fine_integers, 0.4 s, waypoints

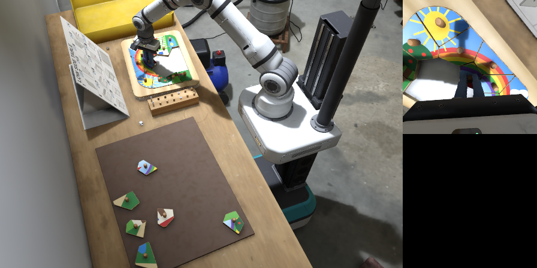R 445 -479 908, 0 -1 -100, 72 -70 1, 11. Base. Camera 652 827 2078, -20 -56 -80, -94 34 -1
44467,-47901,90787,28843,12199,-42,1140,0,0,0

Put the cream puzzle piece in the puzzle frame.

44490,-47887,90608,28907,12348,-20,3104,-9,6,-7
